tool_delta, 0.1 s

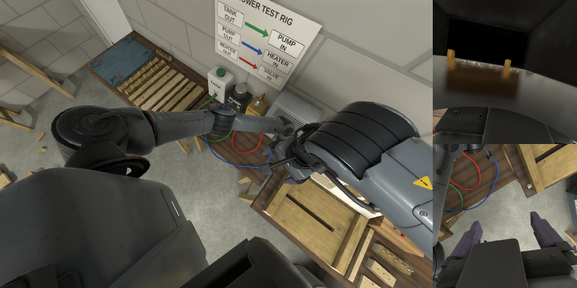R 192 450 79, 0 100 0, 52 0 -85, 94. L 367 802 282, 23 93 28, 77 0 -64, 35. Base. Camera 870, 0 95 31, 100 0 0

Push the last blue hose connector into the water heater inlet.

R500500500 L496499483500500500500 B500500500
